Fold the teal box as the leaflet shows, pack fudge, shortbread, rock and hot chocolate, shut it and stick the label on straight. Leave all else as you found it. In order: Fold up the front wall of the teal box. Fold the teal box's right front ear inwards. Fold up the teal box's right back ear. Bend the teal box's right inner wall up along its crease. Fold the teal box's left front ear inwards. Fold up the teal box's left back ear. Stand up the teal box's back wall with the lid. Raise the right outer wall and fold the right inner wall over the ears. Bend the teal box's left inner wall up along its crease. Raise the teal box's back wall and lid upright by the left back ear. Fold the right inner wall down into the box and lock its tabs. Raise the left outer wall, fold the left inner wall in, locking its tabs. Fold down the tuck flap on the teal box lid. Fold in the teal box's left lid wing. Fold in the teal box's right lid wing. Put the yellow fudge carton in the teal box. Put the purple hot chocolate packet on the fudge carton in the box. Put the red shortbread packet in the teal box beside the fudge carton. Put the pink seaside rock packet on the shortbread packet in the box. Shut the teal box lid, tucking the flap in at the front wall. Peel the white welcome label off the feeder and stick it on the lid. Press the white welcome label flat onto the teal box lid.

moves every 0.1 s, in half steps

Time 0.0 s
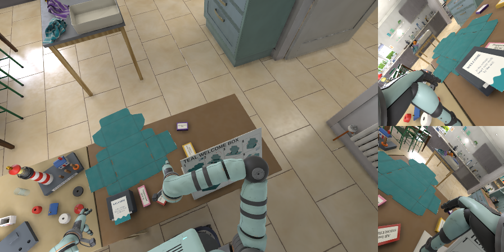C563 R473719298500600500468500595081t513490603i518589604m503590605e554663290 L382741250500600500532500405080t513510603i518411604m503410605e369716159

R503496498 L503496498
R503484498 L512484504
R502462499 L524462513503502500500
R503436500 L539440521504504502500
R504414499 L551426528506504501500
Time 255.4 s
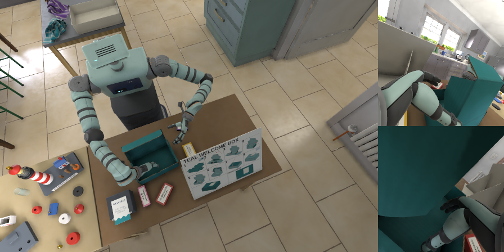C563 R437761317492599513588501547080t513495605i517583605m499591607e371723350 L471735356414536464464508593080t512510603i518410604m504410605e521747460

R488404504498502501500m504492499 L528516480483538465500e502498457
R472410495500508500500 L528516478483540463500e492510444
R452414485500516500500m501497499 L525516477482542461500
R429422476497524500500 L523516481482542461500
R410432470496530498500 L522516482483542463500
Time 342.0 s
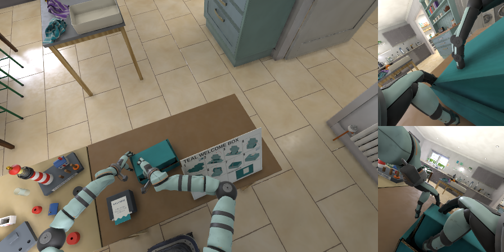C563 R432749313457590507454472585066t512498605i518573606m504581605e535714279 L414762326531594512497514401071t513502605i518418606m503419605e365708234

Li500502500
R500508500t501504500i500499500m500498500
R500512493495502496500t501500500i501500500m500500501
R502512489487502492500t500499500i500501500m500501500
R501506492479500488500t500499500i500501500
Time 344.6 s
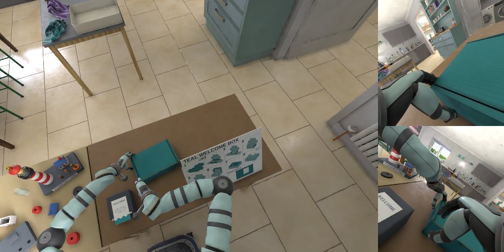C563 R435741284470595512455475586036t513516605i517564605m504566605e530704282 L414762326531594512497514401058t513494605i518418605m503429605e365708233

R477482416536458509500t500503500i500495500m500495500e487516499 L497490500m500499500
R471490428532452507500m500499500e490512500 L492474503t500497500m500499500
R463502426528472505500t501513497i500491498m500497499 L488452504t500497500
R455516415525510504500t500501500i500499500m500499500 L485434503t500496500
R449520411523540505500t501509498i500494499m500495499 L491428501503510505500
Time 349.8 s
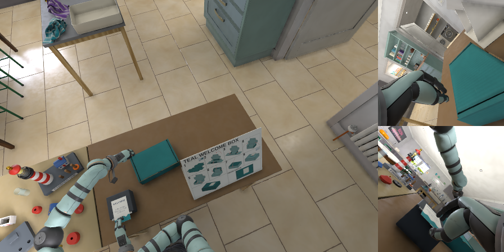C563 R415753249477579557470438573027t513520604i517559605m504559605e490756247 L417741328507596527433524430000t513464605i518448605m503457606e366702235

R495514513e504490517 Li500505500
R497504507 Li500505500
Li500505500
Li500505500
Lt501493497i500504498m500503498
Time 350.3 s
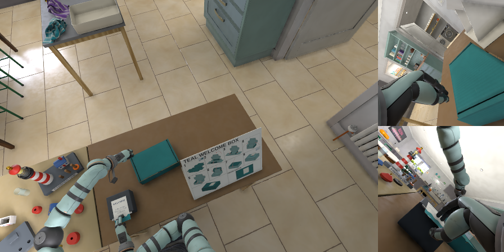C563 R414755251477579557470438573027t513520604i517559605m504559605e491755249 L417741328507596527433524430000t512464605i518455606m503458606e366702235

Lt500496498i500501499m500502499
Li500501499
Lt500496498
Rt500505500i500495500m500496500
hold
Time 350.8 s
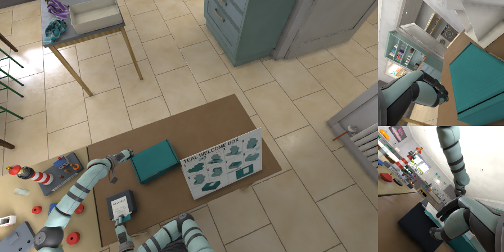C563 R414755251477579557470438573025t513521604i517558606m504559605e491755249 L417741328507596527433524430000t513463604i518455605m503458605e366702235

Rt500505500i500494500m500496500 Lt501496499
Rt500504500i500494500m500496500
Rt500504500i500494500m500496500
Rt499504500i500494500m500496500
Rt499504500i500494500m500495500
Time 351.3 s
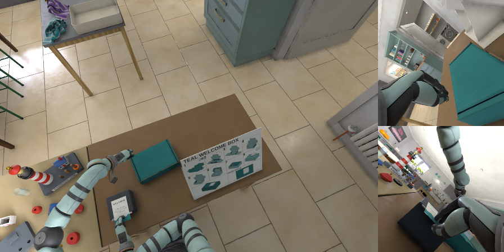C563 R414755251477579557470438573009t513528604i517548606m504551605e491755249 L417741328507596527433524430000t513463604i518455605m503458605e366702235

Rt500504500m500495500 Lt500496499
Rt500505500i500499499m500495500
Rt500500499m500495500
Rt500506498i500493498m500499499
Rt501508497i500492498m500498498
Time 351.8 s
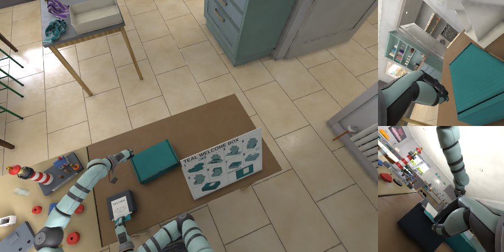C563 R414755251477579557470438573005t513529605i518545606m504548605e491755249 L417741328507596527433524430000t513463604i518455605m503458606e366702235

hold
hold
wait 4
R498488504
R497474510
R494462516t501510497
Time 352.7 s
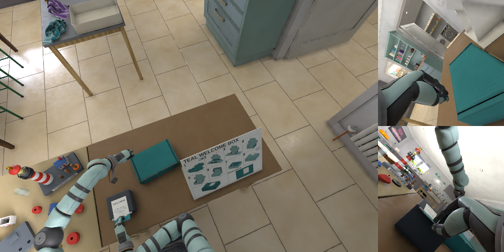C563 R414752251477579557470438573002t513530604i518542605m504546604e490755249 L417741328507596527433524430000t513463604i518455605m503458606e366702235

R492456523t501510497i499496498
R490456524i499494498m500499500e484478519
R492454520i499493497e484478519
R492452520t501506498i499491496e485478518
R492452523t501508497i499490496m500499499e487474519
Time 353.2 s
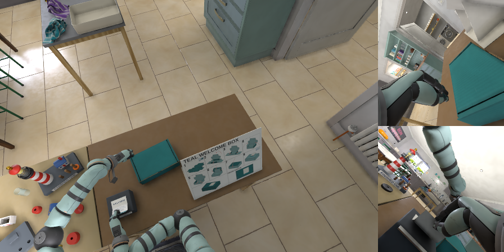C563 R412741258477579557470439573000t513534603i517543605m504546604e486750253 L417741328507596527433524430000t513463604i518455605m503458606e366702235

R492456523t501509497m500498499e488474521
R493454522t502510497i500490496e487474519
R494452519t502511496m500497499e485478513
R496452512i499489495e484480509
R499454508m500496498e485482506
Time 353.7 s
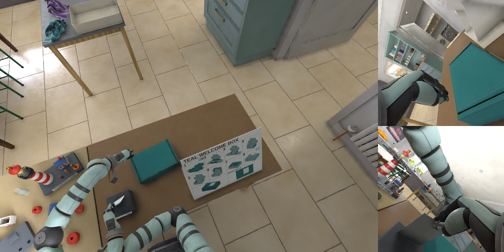C563 R409728264477579557470439573000t512534603i518541605m503546604e482744256 L417741328507596526433524430000t513463604i518455605m503458606e366702235

R499462506e487484506
R500478503e493488505
Re499494506
hold
hold
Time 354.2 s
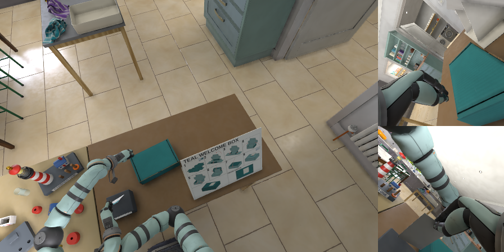C563 R409724265477579557470439573000t511534603i515541605m503545604e480742256 L417741328507596526433524430000t513463604i518455605m503458606e366702235

hold
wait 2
R503496498
hold
R503498498
hold
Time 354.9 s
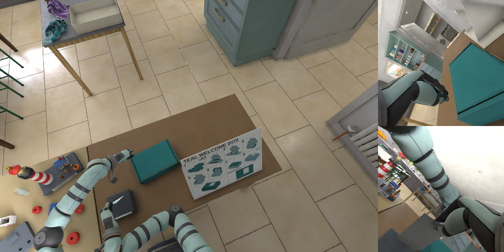C563 R409724265477579557470438573000t511534603i515541605m503545604e480743256 L417741328507596527433524430000t513463604i518455605m503458606e366702235

hold
R518498526
R535500556500498500500e559478556
R549500580498496501500e587462575
R561500597500496500500e610448579
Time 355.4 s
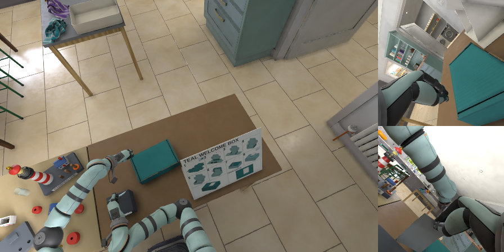C563 R415724276476579557469439573000t511534603i515541605m503545604e491739266 L417741328507596527433524430000t513463604i518455605m503458606e366702235

R565500603500496500500e624438572
R564502604500494500500e628432557
R564500604500494500500e625432539
R565502606500496500500e618436522
R565500606500496500500e605442507
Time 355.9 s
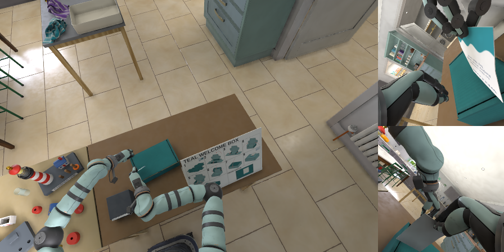C563 R433726305474579556466439571000t511534603i515541605m503545604e525721279 L417741328507596527433524430000t513463604i518455605m503458606e366702235

R564500604500494500500e592450499
R561504601500494500500i501488494e577458492
R557512592500494500500e558470489
R540530557i500489495e537494486
R524548517t501511496i497493497e518520487
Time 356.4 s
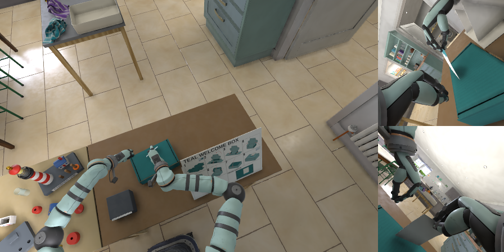C563 R449730330471579554462439569000t512533603i520540604m503545604e544712276 L417741328506596526433524430000t513463604i518455605m503458606e366702235

R515548490e514528488
R512542475t503510497i498498499m500498499
R511532470t504509497i499496498
R512526472i500495498m500499500
R512522475t504509497
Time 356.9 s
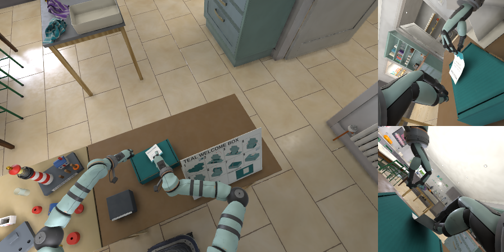C563 R452741326471579554462439569000t511532604i517540604m503545603e548719272 L417741328506596526433524430000t513463604i518455605m503458606e366702235

R509516479
R505508487m500498499
hold
Rt504510497
Ri499494498
